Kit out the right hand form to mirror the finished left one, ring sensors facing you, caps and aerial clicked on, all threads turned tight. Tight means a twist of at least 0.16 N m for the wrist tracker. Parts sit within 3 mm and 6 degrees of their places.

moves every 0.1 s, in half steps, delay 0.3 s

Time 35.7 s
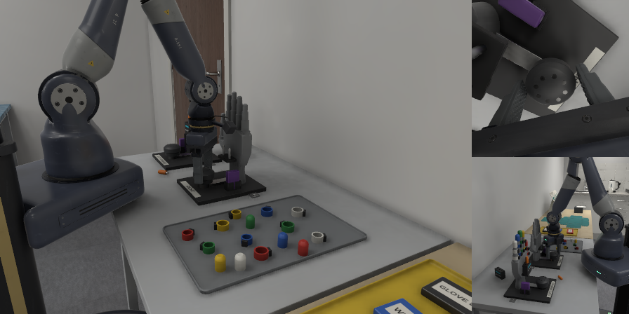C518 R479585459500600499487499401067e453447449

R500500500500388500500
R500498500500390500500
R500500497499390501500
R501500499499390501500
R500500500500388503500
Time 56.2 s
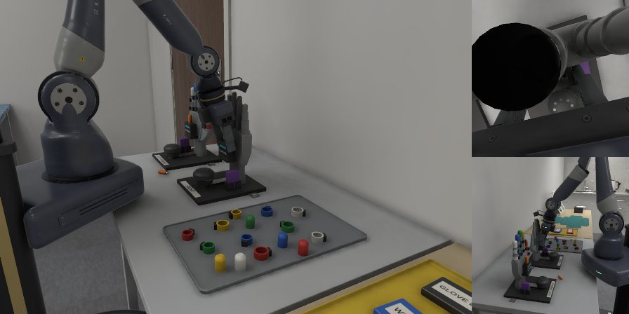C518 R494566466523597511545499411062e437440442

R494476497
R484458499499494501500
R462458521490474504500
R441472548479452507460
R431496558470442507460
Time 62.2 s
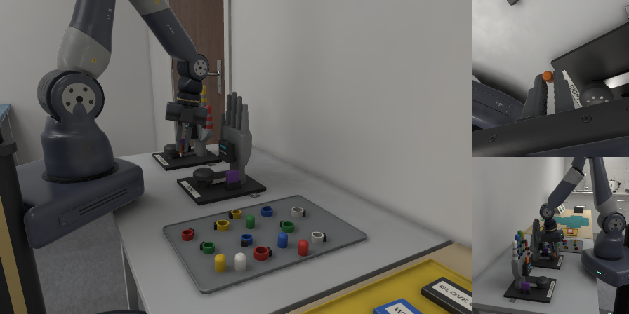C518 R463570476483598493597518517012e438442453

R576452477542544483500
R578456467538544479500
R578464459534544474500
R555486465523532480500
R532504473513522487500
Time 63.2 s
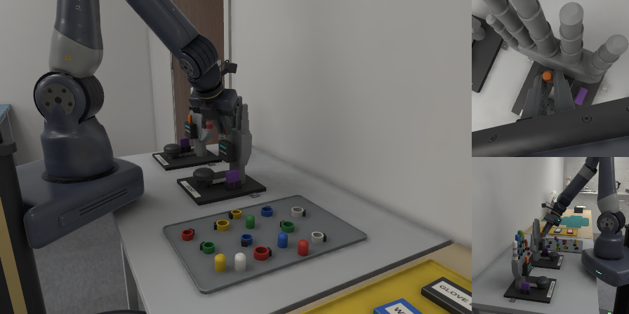C518 R493555466523582552591500460012e432438433

hold
hold
R499508504
R497516506499500501500
R499516504
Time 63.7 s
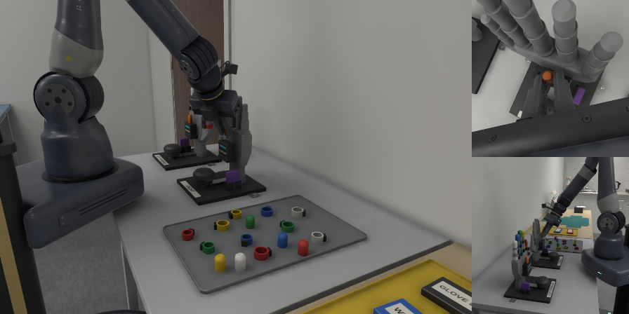C518 R494555465524582552591500458012e433438433

R499514501
R500520500497500500500
R501524501
R500522503496500501500
R501526504
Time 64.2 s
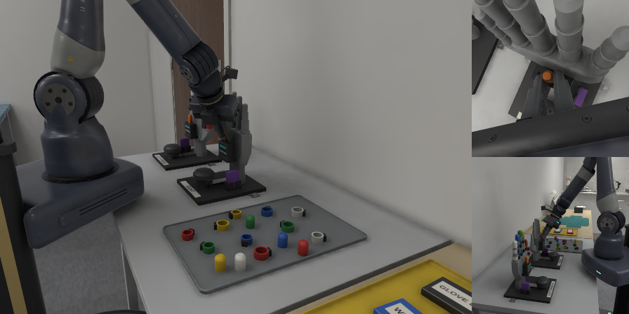C518 R494559466523583551591500459012e436439434

R501528504
R501526504
R501514501497500503500
R500500500499500501500
R499494499
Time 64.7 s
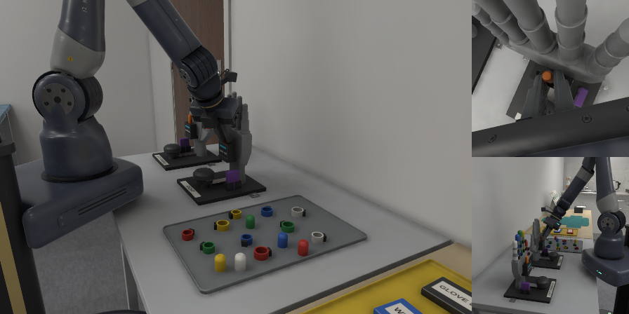C518 R494560466524583551591499458012e438439434

R499490499500500500500
hold
hold
hold
R500504500
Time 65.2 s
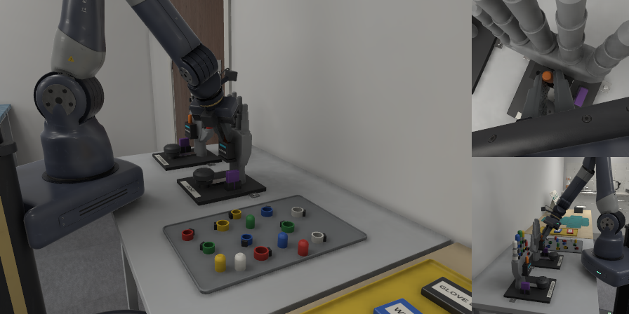C518 R494559466524583551591500458012e436439434

R500506500500500500510
R500504500500500500507
R500502500
hold
R501498499
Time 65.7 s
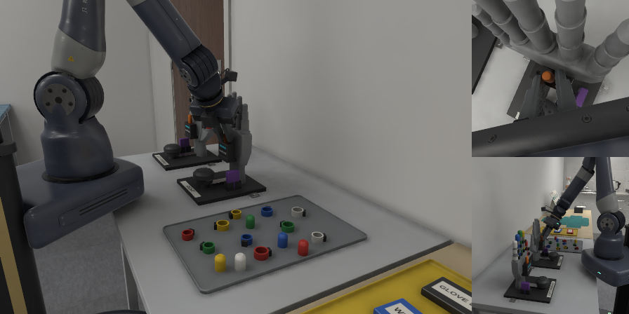C518 R494560466524583551591500459016e437439434

R497484486
R494468469499498499500
R498470436494492500500
R510480408489486500522
R520496392486482500500
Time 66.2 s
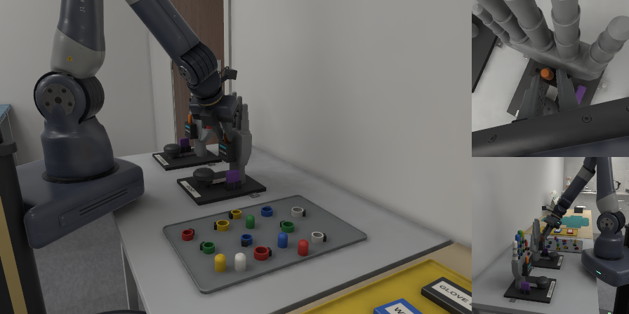C518 R494559465524583551591500458019e436439433

R522510392484478499500
R525520392482474499500
R525528395480472500500
R527536397480470500500
R529542397480468500500
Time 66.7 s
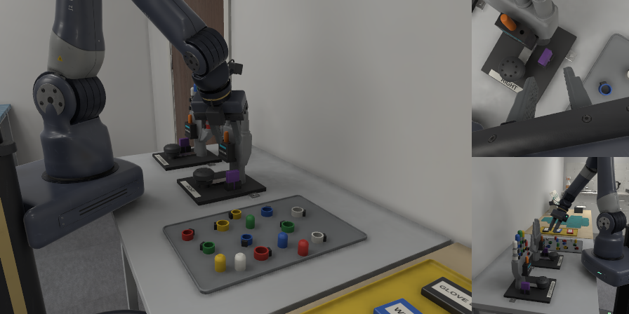C518 R497555439517588545596495474040e435439427

R528546401482468501500
R528548404483468503500
R528550404483468503500
R527552408484470504500
R527554408487474504500
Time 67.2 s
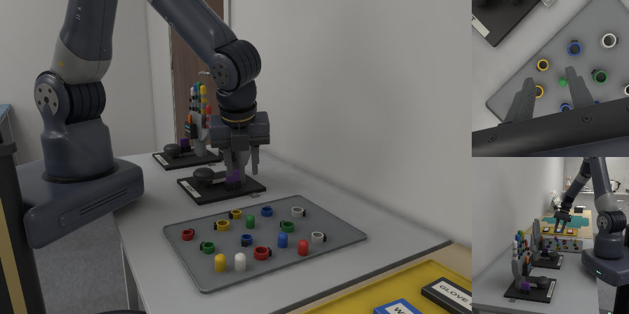C518 R505566411505594533600494504041e450446416

R527552411489478503500
R520542426492482503500
R514532446494488503500
R510518470497494500500
R503508486
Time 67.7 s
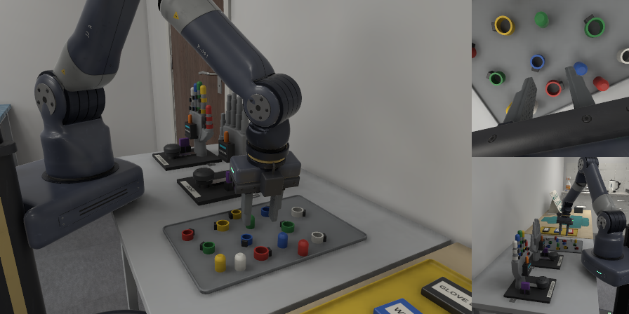C518 R512578388495597523596499527041e465459403

R500502497
R500500500
hold
hold
hold
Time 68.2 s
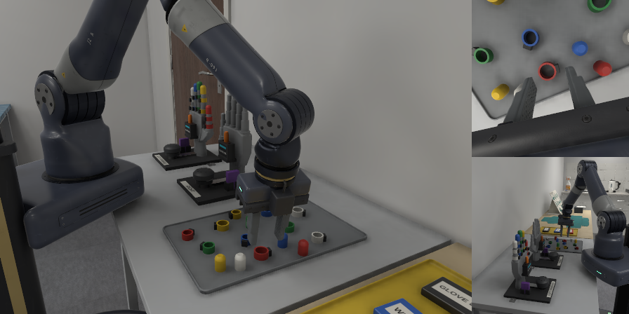C518 R514583380493598520595500532041e469465398

hold
R499498504
R497498506
hold
R499500501
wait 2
R494514503499500499500
R493530504
R494536503
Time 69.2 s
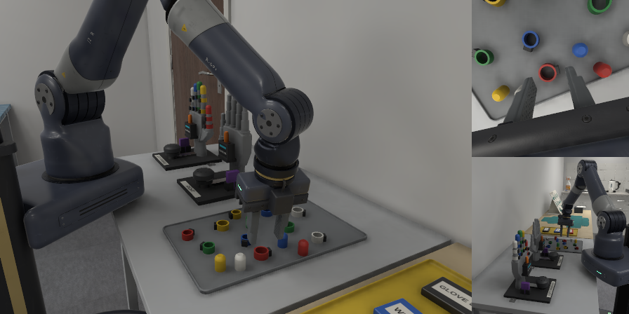C518 R514583381493598520595500532041e469464398

R497534503
R499522501
R499508501499500501484
hold
R499500501
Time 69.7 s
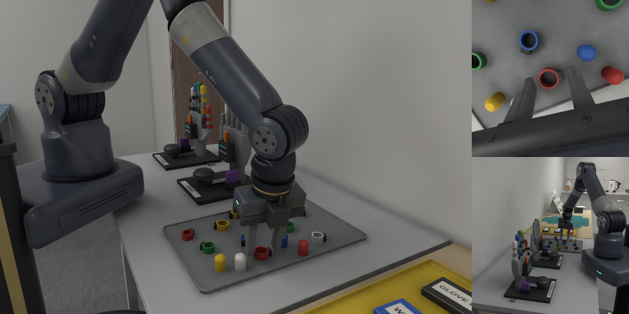C518 R513589381493598520595500532041e471468397

hold
R499498501
R497484503499502499500
R494468511497508500500
R480450537494524503500
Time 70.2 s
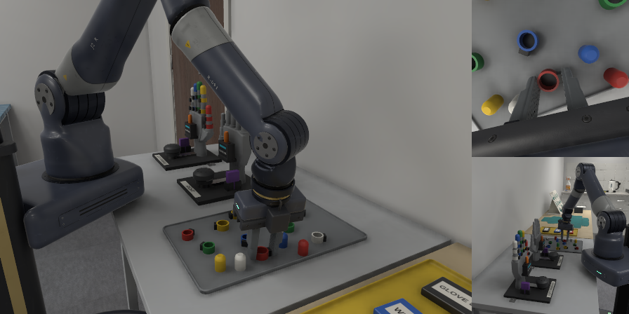C518 R513591381493598519595501532031e472468397

R466440562494538506500
R459440578492548506500
R456446584490558507500
R458450585490564507500
R459454581492566506500
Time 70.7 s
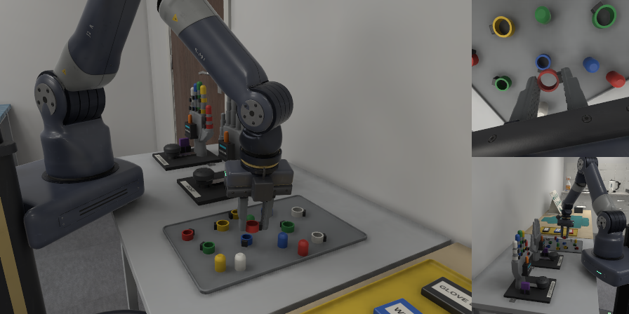C518 R509582388494598517599503516031e465459403

R461456579490568504500
R465460575490566504500
R469462574492566503500
R470466569493564501500
R470468567493562501500
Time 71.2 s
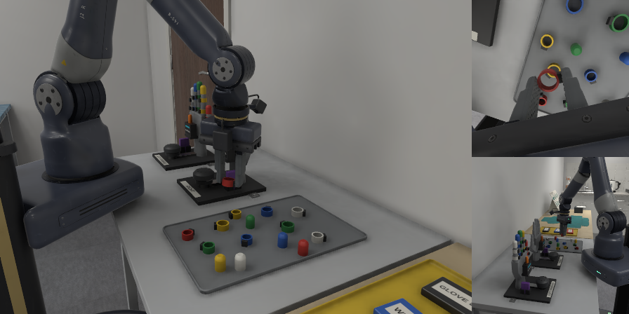C518 R497569410497600509591506458031e449445420

R472470565494562500500
R476472564494560497500
R476472564494560497500
R476472564494558497500
R478474565494558497500
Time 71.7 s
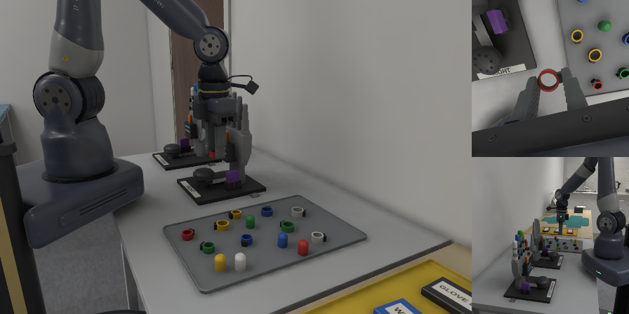C518 R488559430501600501547501412031e433438431

R482474564496558496500
R482474564497556494500
R482476567497556494500
R483476568497556494500
R486476574497558492500
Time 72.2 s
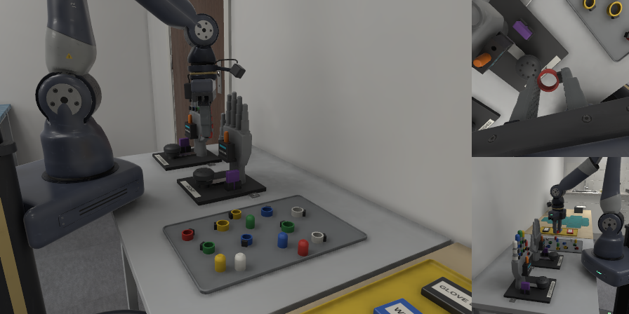C518 R483551448504600494495494400031e422436435

R489476576497558492500
R495476585499558490500
R503478591499560490500
R523484593499558490500
R541492586499552490500
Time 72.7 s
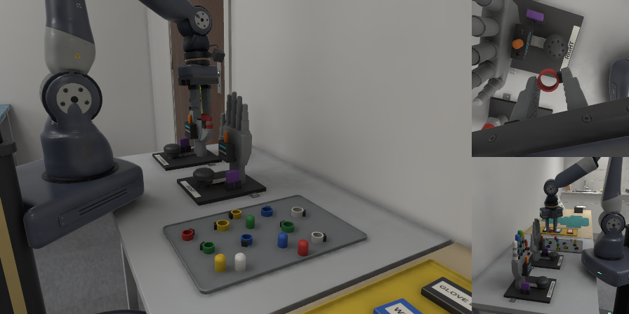C518 R479545467507599488445494417031e419436437

R548502562499540490500
R545510534500526492500
R531508511501514496500
R517504503
R506500500
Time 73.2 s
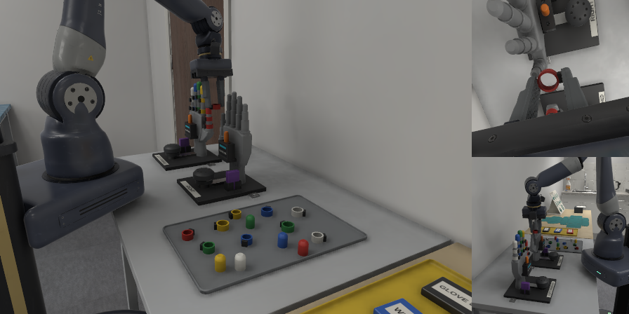C518 R487542488509598482413499450031e430439450

hold
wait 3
R500500497
hold
hold
hold
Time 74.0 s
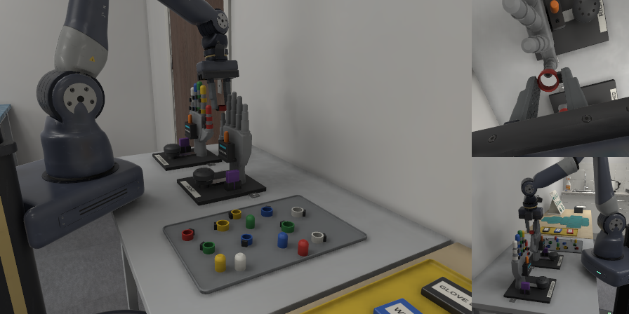C518 R490543489510598482411500453031e433440452

R503506494496502507500
R504518493493502513500
R504534496492500514500
R503542500492500511500
R503540500496500507500
R503532500
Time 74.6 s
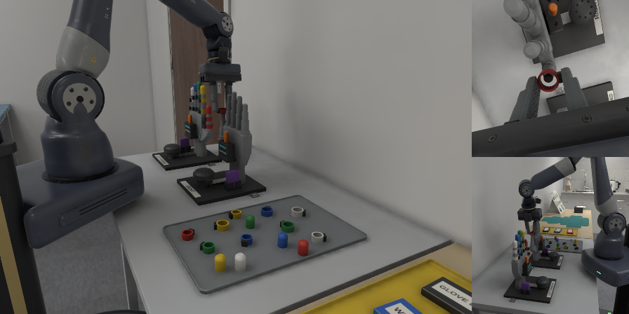C518 R491545489505598480411495454031e436442454

R501522499
R501516501
R500514500501500499500
R499512499501500496500
R497518497506500489500
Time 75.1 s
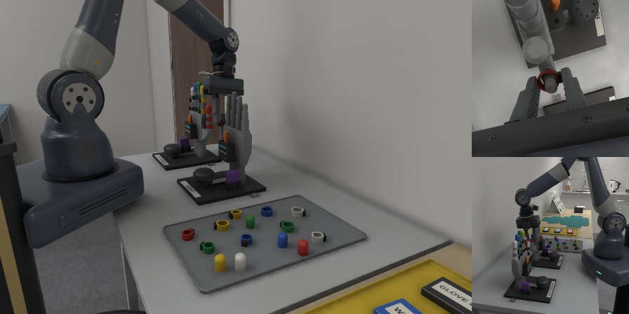C518 R491555489499597476412488455031e443445460

R497526497510500484500
R499520499508500486500
R499514499504500490500
R499512499
R500508500
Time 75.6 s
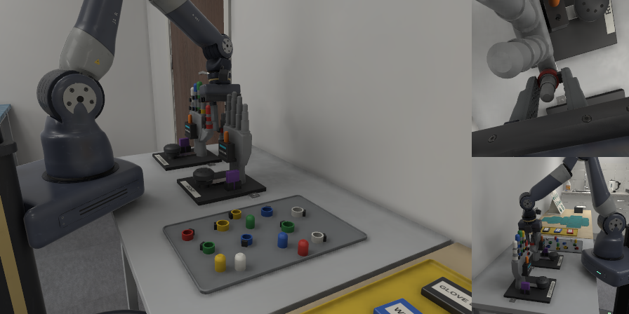C518 R491560488507598480411497454031e442445459

hold
R501504499
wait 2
R500504500500500500510
R500504500500500500507
hold
R500500497
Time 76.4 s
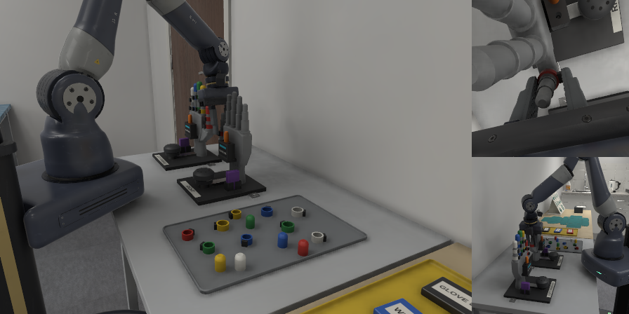C518 R491562489510598481411500454031e441445460

R500486497
R499464499
R497438500
R497414500
R486402492501502501500
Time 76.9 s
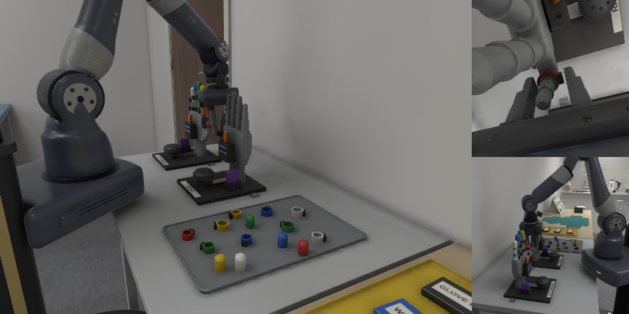C518 R491562488510598481411500454038e441445459

R466406480503504500500
R453430456504508501503
R455466429504510501500
R466498410504510501500
R477524404506510503500
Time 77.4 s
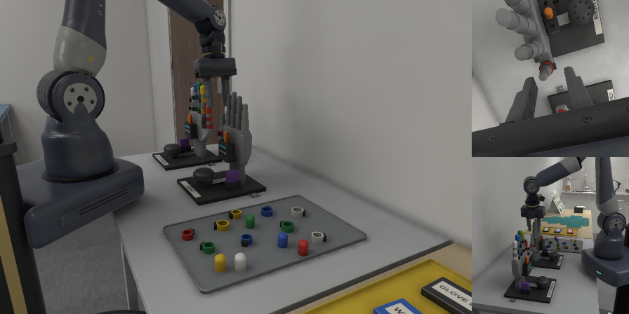C518 R489542487510598482411501455038e429439448

R487542405507512501500
R494552407506514500500
R500558409506514503500
R503560412506512503500
R507562414504512501500
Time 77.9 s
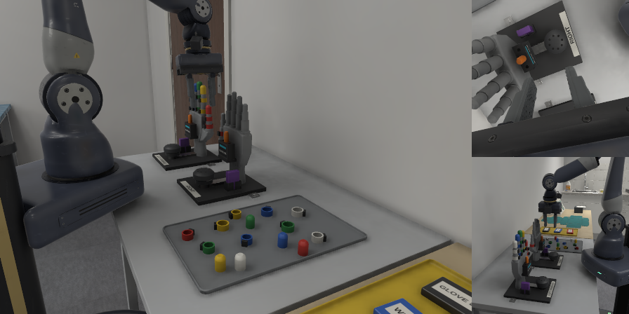C518 R479539467507599487407502463041e415436435

R511564415506514500500
R514564418507512501500
R518564417506512503500
R521564417503512503500
R525566418504512501500
